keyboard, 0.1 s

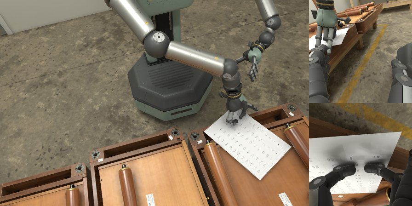R 283 1003 602, 22 93 -29, 77 2 64, 14, tips 0 -18 128, 23 96 134, 0 14 129, -23 96 134. L 332 965 866, -68 27 -68, -62 29 73, 126, tips 0 76 145, 23 -74 147, 0 -74 147, -23 -74 147. Camera 1103, -8 81 59, 99 10 0

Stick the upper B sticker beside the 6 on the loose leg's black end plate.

R> x14
